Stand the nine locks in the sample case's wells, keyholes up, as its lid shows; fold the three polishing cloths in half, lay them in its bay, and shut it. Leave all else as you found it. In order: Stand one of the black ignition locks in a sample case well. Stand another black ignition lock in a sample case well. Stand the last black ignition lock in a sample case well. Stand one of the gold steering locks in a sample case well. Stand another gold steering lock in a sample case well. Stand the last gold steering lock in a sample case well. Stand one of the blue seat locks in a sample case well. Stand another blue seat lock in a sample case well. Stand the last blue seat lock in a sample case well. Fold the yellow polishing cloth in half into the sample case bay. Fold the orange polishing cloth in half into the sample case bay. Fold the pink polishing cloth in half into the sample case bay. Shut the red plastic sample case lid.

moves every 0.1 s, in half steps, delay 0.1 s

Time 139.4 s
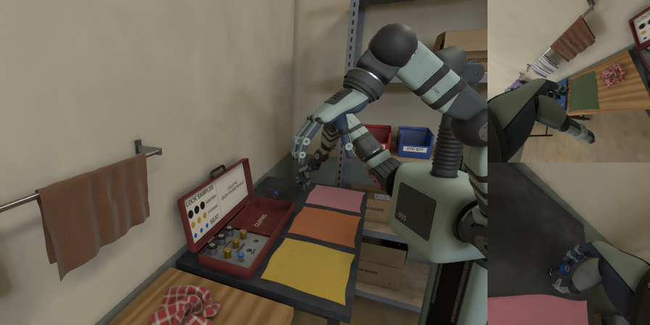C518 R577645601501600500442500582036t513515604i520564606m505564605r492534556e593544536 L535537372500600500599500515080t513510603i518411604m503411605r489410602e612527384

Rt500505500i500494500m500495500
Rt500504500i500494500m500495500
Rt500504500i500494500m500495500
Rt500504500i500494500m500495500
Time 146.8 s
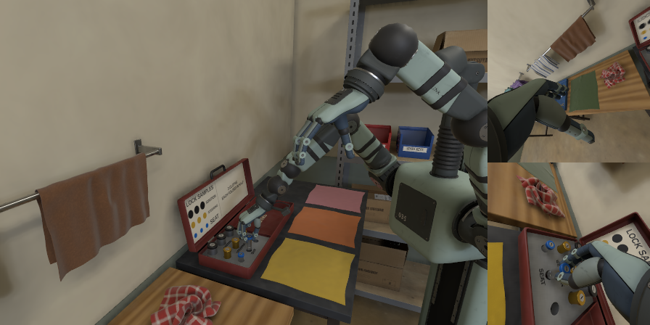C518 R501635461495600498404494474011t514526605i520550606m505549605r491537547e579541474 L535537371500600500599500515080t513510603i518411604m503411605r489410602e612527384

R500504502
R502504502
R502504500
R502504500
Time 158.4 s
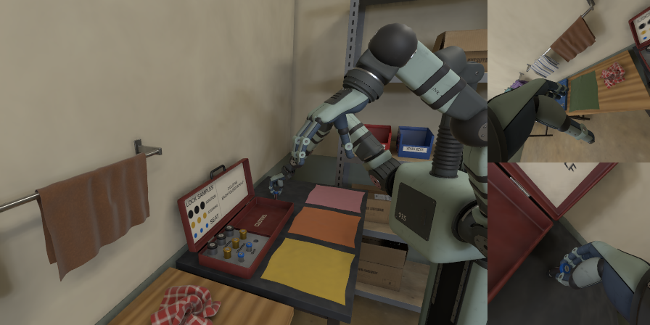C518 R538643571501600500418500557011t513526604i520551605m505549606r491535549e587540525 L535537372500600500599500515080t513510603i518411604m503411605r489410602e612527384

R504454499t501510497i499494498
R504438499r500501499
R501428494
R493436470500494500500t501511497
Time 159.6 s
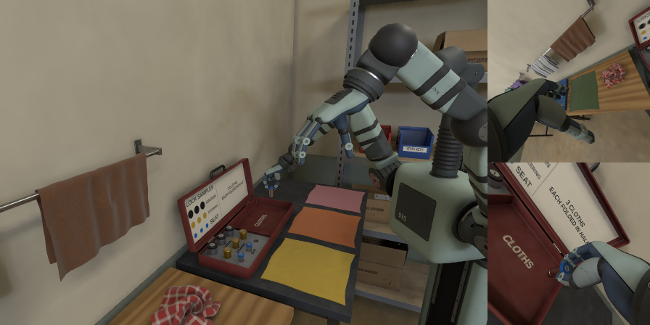C518 R527623537498600502405497532011t513527604i520551605m505549605r491536547e593528499 L535537372500600500599500515080t513510603i518411604m503411605r489410602e612527384

R474496406500478502500
R476494406502478502500
R476494406502478502500
R476496406502478502500
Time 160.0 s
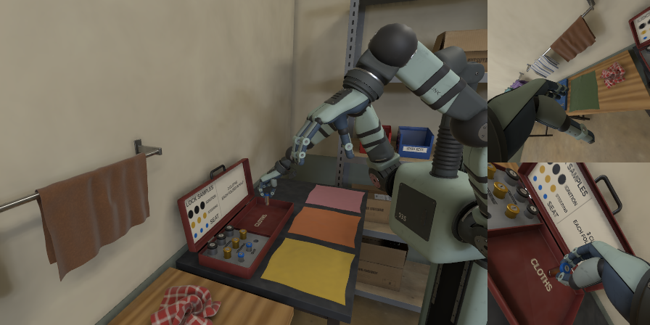C518 R521622516496600503401495515011t513527604i520551605m505549605r491536547e593528489 L534537372500600500599500515080t513510603i518411604m503411605r489410602e612527384

R475496408502478502500
R475496408500476502500
R475496408500478502500
R476494415502480502500
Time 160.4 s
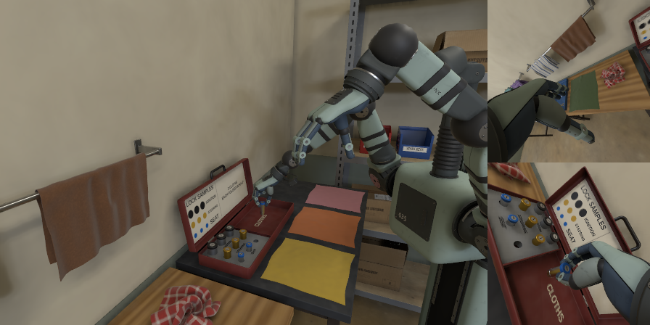C518 R514622495494600503400494497011t513527604i520551605m505549605r491536547e593529480 L535537371500600500599500515080t513510603i518411604m503411605r489410602e612527384

R479496421502480502500
R481500432500482502500
R485506445500484502500
R492522464e480512501
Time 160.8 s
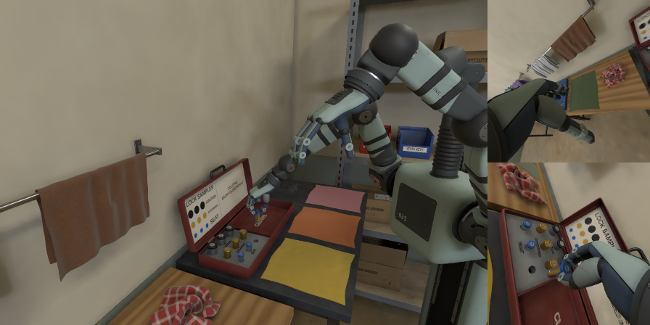C518 R509622479492600503402493483011t513527604i520551605m505549605r491536547e592532473 L535537371500600500599500515080t513510603i518411604m503411605r489410602e612527384

R497538481e473516503
R499542494e471520501
R500540498e472516509
R502532500e477512516
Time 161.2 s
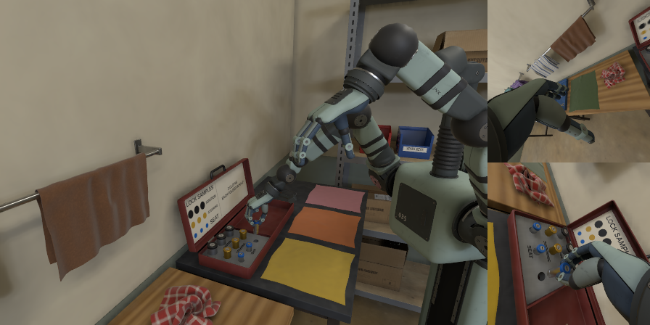C518 R508630475492600503402493481011t513527604i520551605m505549605r491536547e587535473 L535537371500600500599500515080t513510603i518411604m503411605r489410602e612527384

R502524502e481510515
R502516500e486508508
R502508500
hold
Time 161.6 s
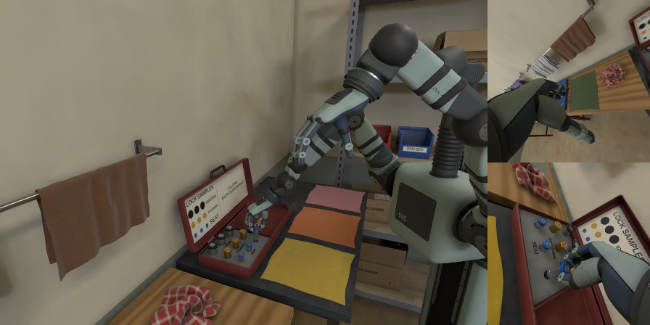C518 R508635475492600502402493481011t513527604i520551605m505549605r491536547e583537476 L535537371500600500599500515080t513510603i518411604m503411605r489410602e612526384

R502500500
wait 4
R504498503
hold
hold
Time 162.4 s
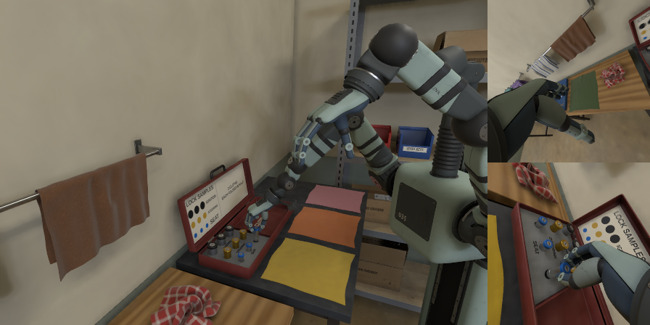C518 R508635475492600503402493481011t513527604i520551605m505549605r491536547e583537476 L535537371500600500599500515080t513510603i518411604m503411605r489410602e612526384

hold
R500500502500498498500
R498502502499498496500i499493498m500495498
R500504502
R502504500
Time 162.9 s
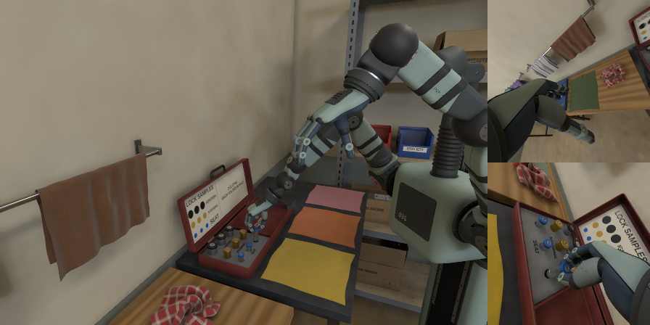C518 R508636475494600502402494480011t513527604i520551605m506549605r491536547e582537477 L535537371500600500599500515080t513510603i518411604m503411605r489410602e612526384

R502504500
R502504498
R502504500
R502504500
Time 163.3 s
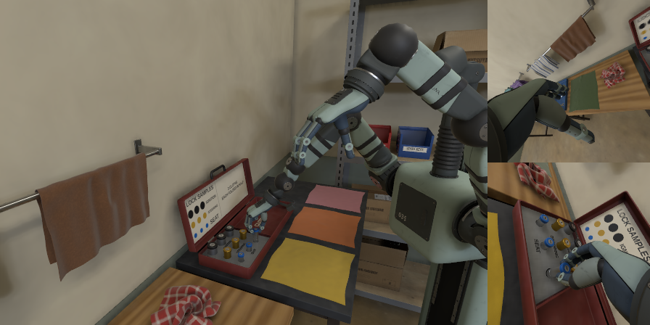C518 R508637475494600502402494480011t513527604i520551605m506549605r491536547e581538477 L535537371500600500599500515080t513510603i518411604m503411605r489410602e612526384

R502506500
R502506500
R502504500
hold
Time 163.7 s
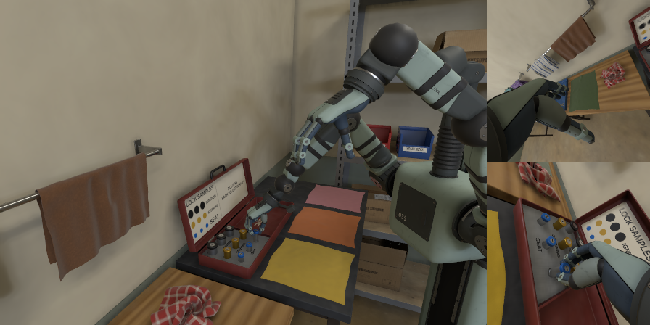C518 R508639475494600502402494480011t513527604i520551605m506549605r491536547e581539477 L535537371500600500599500515080t513510603i518411604m503411605r489410602e612526384

hold
hold
R502500500
R502502500
R502506500
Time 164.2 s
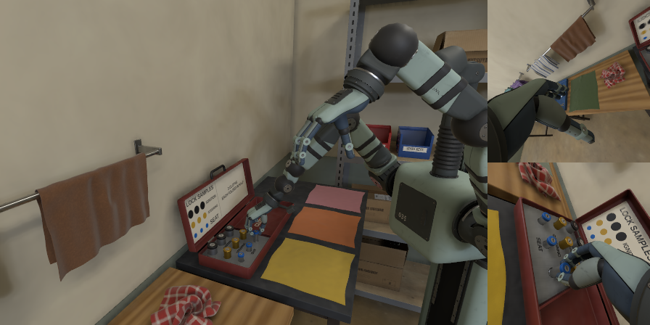C518 R508639475494600502402494480011t513527604i520551605m506549605r491536547e580539477 L535537371500600500599500515080t513510603i518411604m503411605r489410602e612526384

R502510500
R502512500
R502512500
R502508498
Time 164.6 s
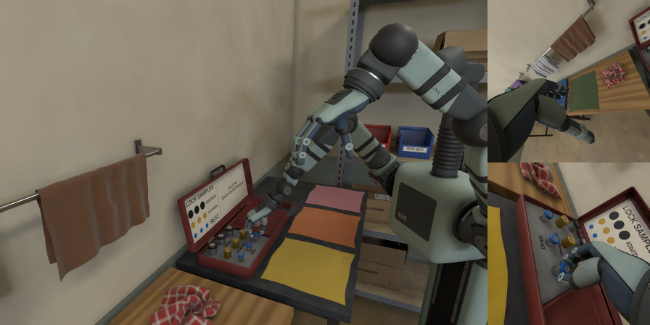C518 R508642475494600502402494480011t513527604i520551605m506549605r491536547e579540477 L535537371500600500599500515080t513510603i518411604m503411605r489410602e612526384

R502504498
R502500500
Rt502511497
hold
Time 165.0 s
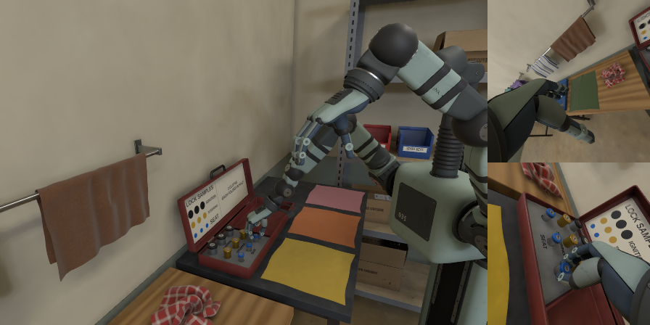C518 R508643475494600502402494480011t513527604i520551605m506549605r491536547e578541477 L535537371500600500599500515080t513510603i518411604m503411605r489410602e612526384

hold
Rt501506499i499496499m500498500
Rt499500500i500499500m500500501
Rt500499500i500501500m500501500
hold
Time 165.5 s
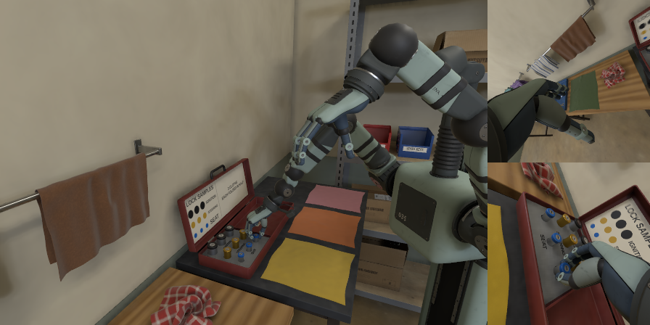C518 R508643475494600502402494480012t513526605i520552606m506550606r491536547e578541477 L535537371500600500599500515080t513510603i518411604m503411605r489410602e612526384

Rt500499500i500501500m500501499
Ri500501500m500502500
Rt500495500i500505500m500506500
Rt500492500i500508500m500510500r500499504
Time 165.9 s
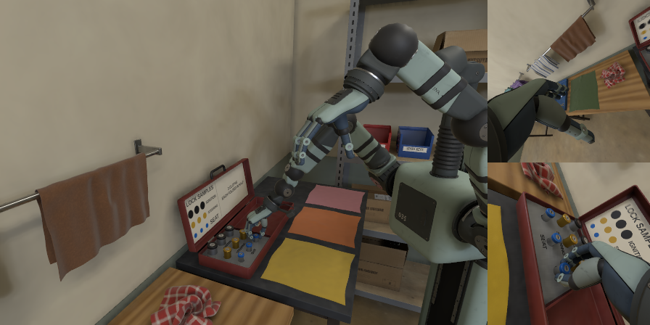C518 R508643475494600502402494480015t513524605i520553606m506551605r491536547e578541477 L535537371500600500599500515080t513510603i518411604m503411605r489410602e612526384

Rt500494500r500498505
Rr500498506
Rr500499505
hold
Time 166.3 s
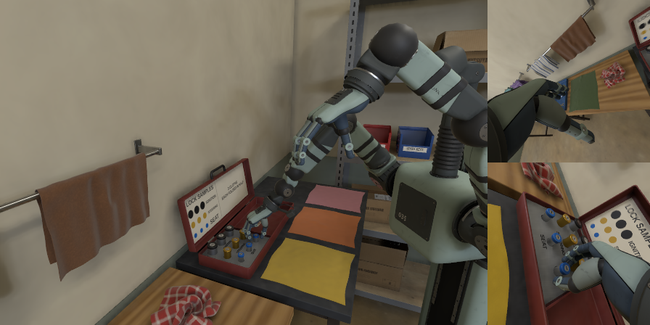C518 R508643475494600502402494480030t513518605i520560606m506561605r491534552e578541477 L535537371500600500599500515080t513510603i518411604m503411605r489410602e612526384

hold
hold
Rm499500500
Rr500500501
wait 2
R502492500t500497500i499503500m500503500
R502482500t500496500i499505500m500504500
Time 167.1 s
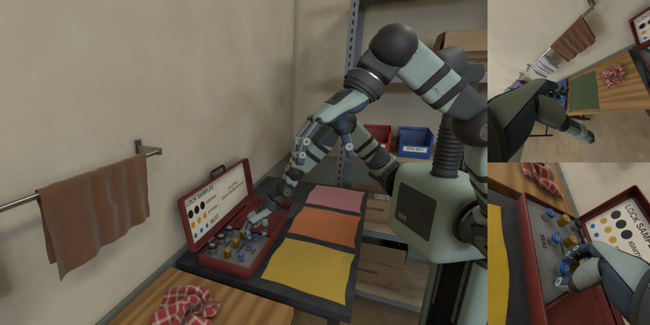C518 R508643475494600502402494480031t513517605i520561606m505561606r491534556e578541477 L535537371500600500599500515080t513510603i518411604m503411605r489410602e612526384

R502468500t500496500
R504456501
R508440501
R514430502500502498500
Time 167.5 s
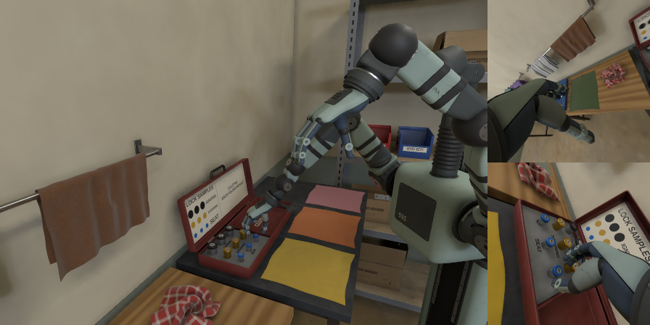C518 R508637475494600502402494480039t513514605i520566606m505565606r491534556e582538477 L535537371500600500599500515080t513510603i518411604m503411605r489410602e612526384

R528430505499504496500
R539438507497504493500
R539448507497502493500
R532462505499502494500
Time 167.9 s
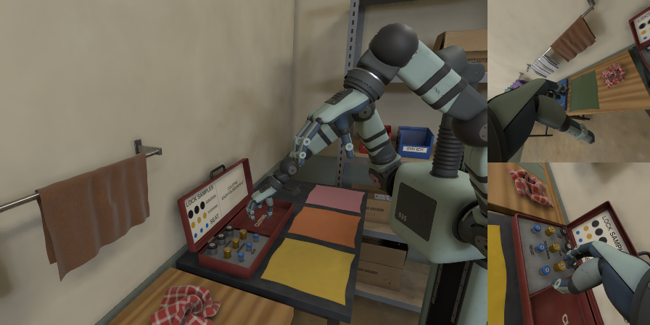C518 R513622476496600501402497482039t513513605i520566606m505565606r491534556e593529478 L535537371500600500599500515080t513510603i518411604m503411605r489410602e612526384

R522474504499502496500
R514484502
R508492501
R504496501500500498500
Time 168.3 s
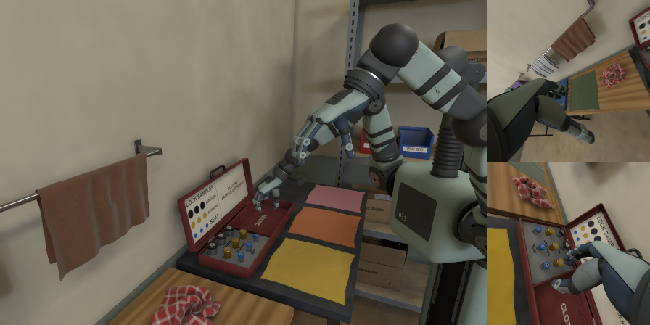C518 R518616477499600500401499484039t513513605i520566606m505565606r491534556e600526479 L535537371500600500599500515080t513510603i518411604m503411605r489410602e612527384

hold
hold
B500500499
B499501493
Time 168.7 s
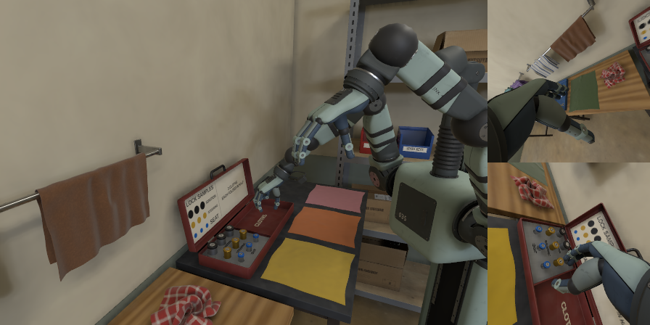C518 R519615477500600500401500484039t513513605i520566606m505565606r491534556e600526479 L535537371500600500599500515080t513510603i518411604m503411605r489410602e612527384

B498503481
B496505467
B495507455
B494508445
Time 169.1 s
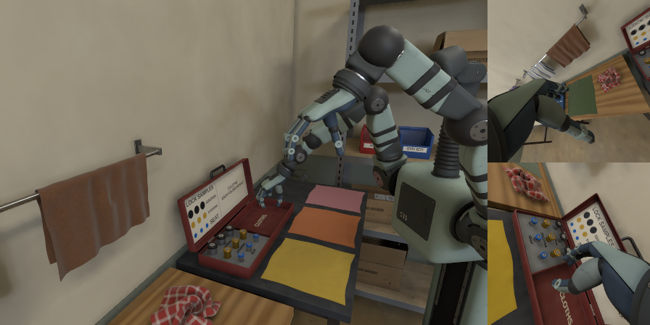C518 R523615485500600500400500491039t513513605i520566606m505565606r491534556e603526481 L531537379500600500600500508080t513510603i518411604m503411605r489410602e610526385

B493509437
R502500500 B492511431
B492511428
B492511427
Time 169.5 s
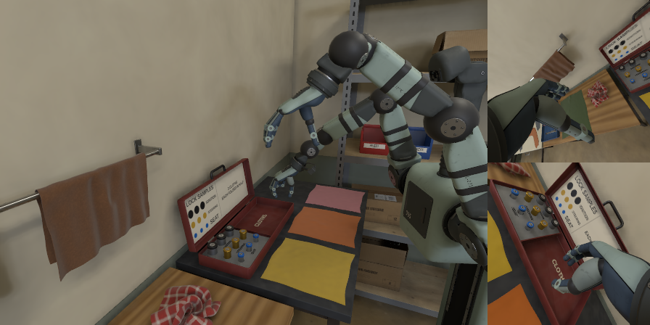C518 R538616507500600500401500511039t513513605i520566606m505565606r491534556e615526487 L524537401500600500599500488080t513510603i518411604m503411605r489410602e603526391

B492511429
B493510434
B494509440
B495507450
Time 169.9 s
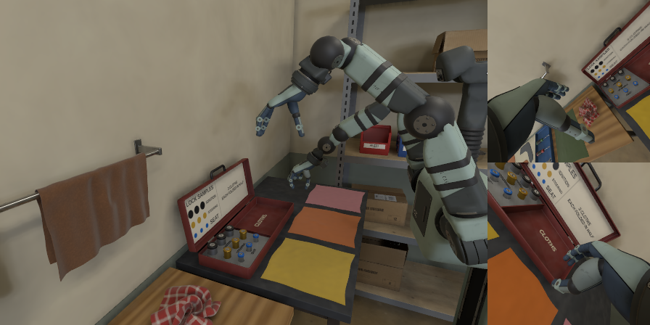C518 R558615526500600500405500532039t513513605i520566606m505565606r491534556e629526490 L522537425500600500594500467080t513510603i518411604m503411605r489410602e597527399

B496505462
B497504474
B498502487
hold
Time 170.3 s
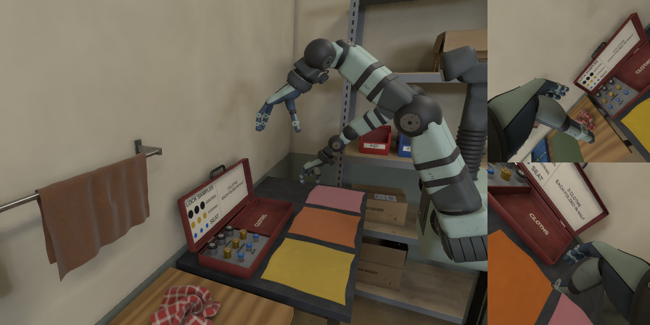C518 R569616534500600500409500542039t513513605i520566606m505565606r491534556e637526490 L523537438500600500590500457080t513510603i518411604m503411605r489410602e594527404

hold
hold
hold
R502498498
hold
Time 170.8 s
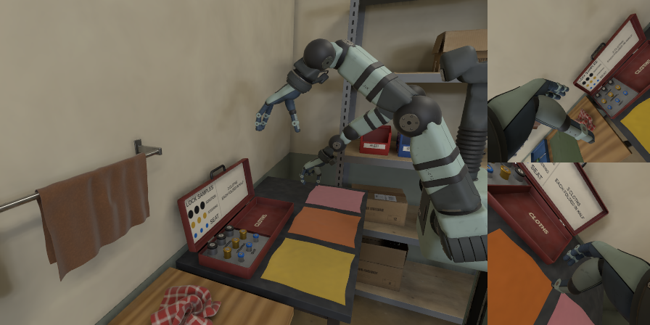C518 R569615534500600500409500542039t513513605i520566606m505565606r491534556e638526490 L523537438500600500590500457080t513510603i518411604m503411605r489410602e594527405

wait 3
Rt500496501i500505501m500503500r500499502
Rt500488501i499512501m500510501r500499515
Rt500481500i499519500m499518501r499513537
Rt500481498i498518498m498520500r498540544
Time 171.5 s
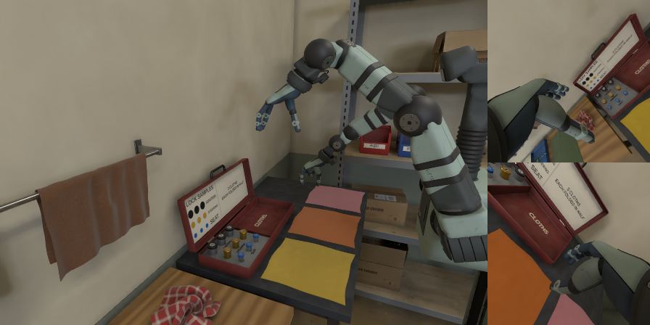C518 R569615534500600500409500542053t513506606i519574607m505571606r491532564e638526490 L523537438500600500590500457080t513510603i518411604m503411605r489410602e594527405

Rt500487497i499512497m498515498r499552532
Rt500493498m499508498
Rr500522500
Rr500511498
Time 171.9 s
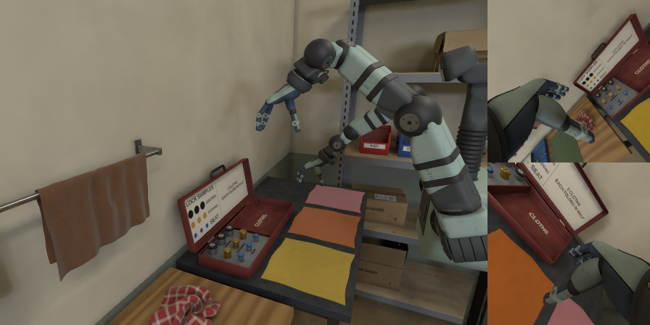C518 R569615534500600500409500542081t513490603i518587605m503589605r490582604e638526490 L523537438500600500590500457080t513510603i518411604m503411605r489410602e594527405

Ri500503499
hold
R503500496t500503501i500498500m500496500r500497500 L502504498t500497501i500503501m500503500r500503500
R501500492t500507501i500493500m500492500r500493500 L505512497t500494501i500506501m500507500r500507500
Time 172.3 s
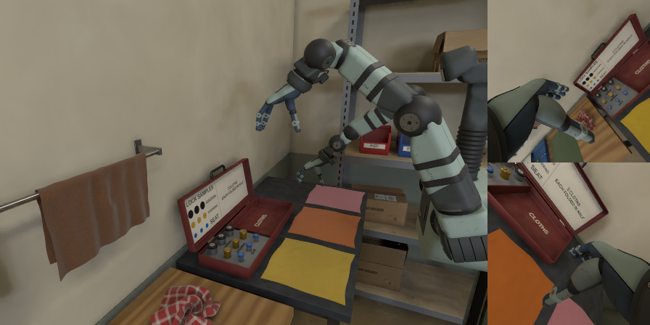C518 R569615534500600500409500542081t513489603i518588605m503589605r490590602e638526490 L523537438500600500590500457080t513510603i518411604m503411605r489410602e594527405

R501502484t500510501i500490500m500489500r500490500 L509526495t500491501i500509501m500510500r500510500e498492455
R500506474t500511500i500492499m500489500r500489500 L512542492t500489500i500510500m500511500r500511500e495490424
R498508463t500511500i500492499m500494500r500489500 L516558491500500500500t500489500i500510500m500511500r500511500e489500409
R496512455t500505500i500496500m500494500r500495500 L518574491t500496500i500502500m500501500r500505500e480512403
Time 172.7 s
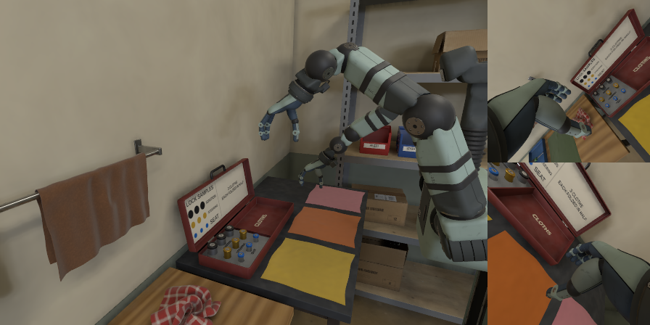C518 R569617530500600500409500542064t513500604i518577605m503577605r490578602e638526488 L525544437500600500590500457065t513500605i518422605m503422605r490421602e594525394

R497516447t500505500i500496500m500495500r500496500e499500484 L520586491t500484500i500509500m500505500r500505500
R495518436t500508500i500495500m500497500e505496495 L522592490t500497500i500502500m500502500r500501500
R495520432t500501500i500499500r500499500e504498499 L526596492t500494500m500502500r500502500
R496522428t500501500m500499500r500499500e500500498 L526598492t500504500i500499500m500502500
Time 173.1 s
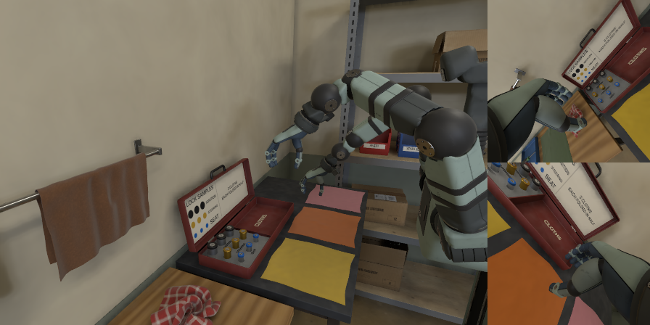C518 R567620517500600500409500542051t513508604i518571605m503572605r490573602e638525484 L528564434500600500591500458049t513489605i518429606m503427605r490427602e589529374

R496522426t500498500e494502499 L524598490
R495520426e490504500 L524600490i500501500
R495522426500502500500e484508499 L524598490
R496522428e480512499 L524596490
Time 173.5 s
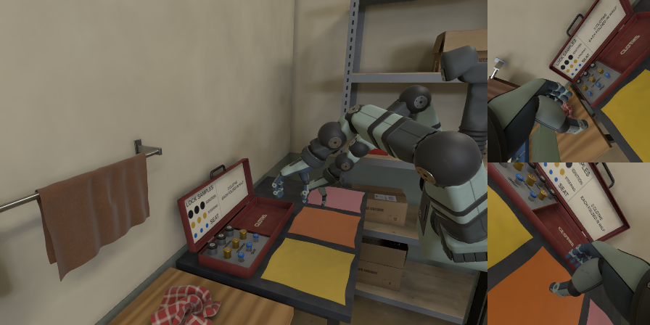C518 R565625500500600500409500542052t513507604i518572605m503572605r490572602e637526483 L533586432500600500591500458052t513492605i518428606m504428605r490427602e583537362

R496520430e476514500 L524596490
R496520430e471516501 L524598490
R495520436e467518502 L522596492
R496520440e465522504 L522594492
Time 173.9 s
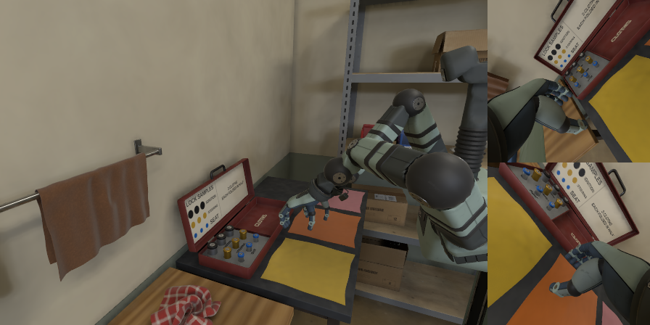C518 R564630485500600500410500543052t513507604i518572605m503572605r490572602e633528483 L538608430500600500591500458052t513493605i518428606m504428605r490427602e578544357

R499524449e463524504 L522590492
R499528459e461528503 L517584493
R499532469e461530503 L511578496
R499534480e462532508 L508570499e475520516
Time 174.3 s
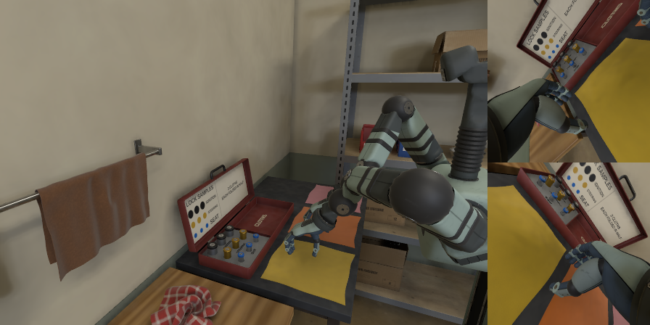C518 R563636474500600500410500543052t513507604i518572605m503572605r490572602e625533484 L541628428500600500591500457052t513493605i518429606m504428605r490427602e572551357

R500532488e466532510 L506560499
R503530494e470528509 L504550499
R505526497e474524510 L502544500
R502520498e480520511 L502534500
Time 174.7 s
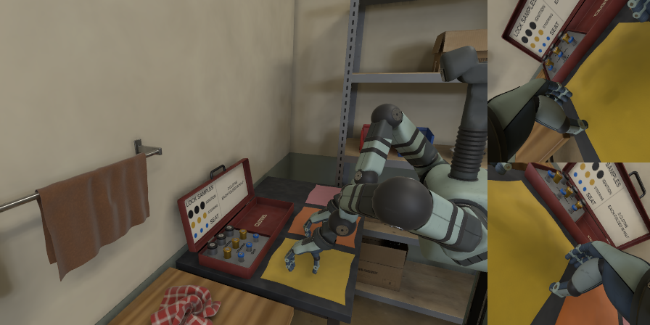C518 R562643472500600500410500543052t513507604i518572605m503572605r490572602e618540485 L542641428500600500591500457052t513493605i518429606m504428605r490427602e567556360

R502514500e484518511 L502526500
R502508500e488514512 L502516500
R502504502e490512510 L502508500
hold
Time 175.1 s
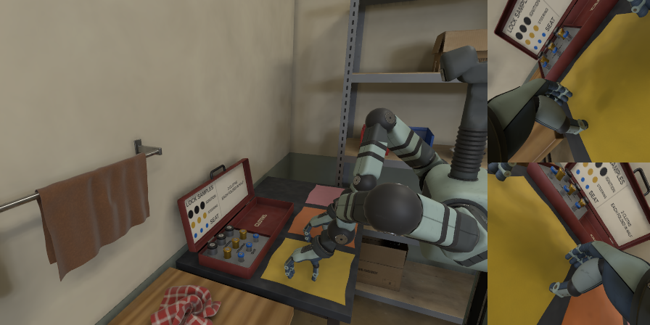C518 R562646471500600500410500543052t513507604i518572605m503572605r490572602e614543488 L541646428500600500590500457052t513493605i518429606m504428605r490427602e564559362

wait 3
R504500501
L506496503
R504500503
hold
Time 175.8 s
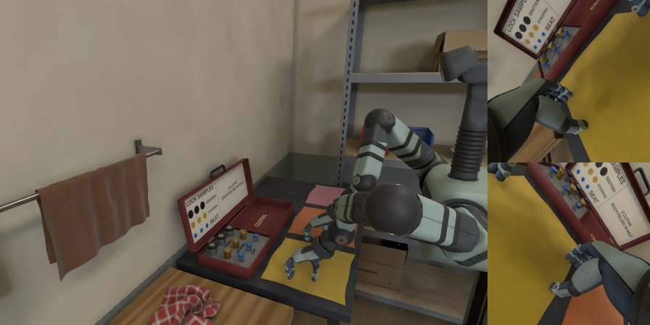C518 R562647471500600500410500543052t513507604i518572605m503572605r490572602e614544488 L542646428500600500591500457052t513493605i518429606m504428605r490427602e564559362

hold
R502498500
hold
R502500500 L502500500
R502504500 L500504500
R500512500 L500510500
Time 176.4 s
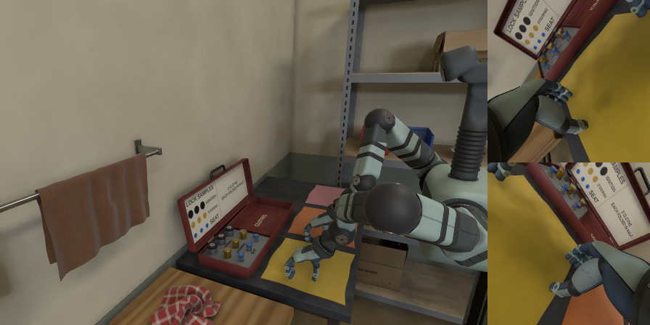C518 R563647472500600500410500543052t513507604i518572605m503572605r490572602e614544488 L542647428500600500590500457052t513493605i518429606m504428605r490427602e564559362

R500516500 L500514498
R500514500e487516504 L500514500
R500512500e486518510 L502512500
R502510502e488518512 L502510500
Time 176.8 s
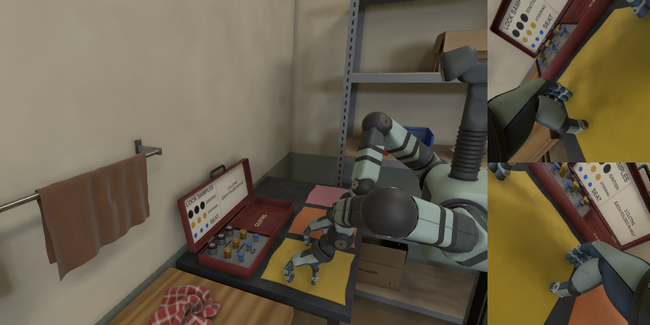C518 R562650471500600500410500543052t513507604i518572605m503572605r490572602e612546488 L541650428500600500591500457052t513493605i518429606m504428605r490427602e563561362

R504508501e490516512 L502508500
R502504500e493512507
R502504500 L504502501
R502502500
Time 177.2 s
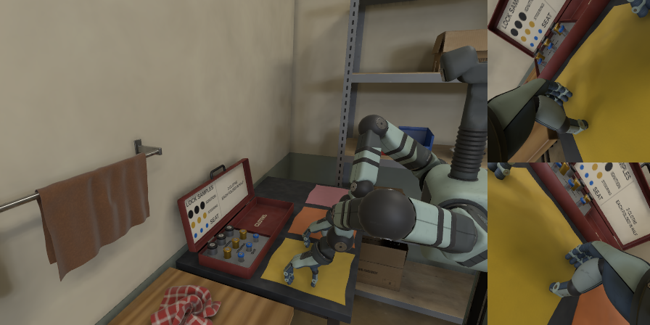C518 R562652472500600500410500543052t513507604i518572605m503571605r490572602e610549490 L541651428500600500590500457052t513493605i518429606m503428605r490427602e562562362

hold
Rm500501501
hold
Rt500502500i500498500m500499501r500499500 Li500501500m500502501r500501500
Rt500505500i500495500m500496500r500495500 Lt500496500i500504500m500505500r500505500
Rm500495500
Rt500505500i500495500r500495500 Li500505500m500505500r500505500
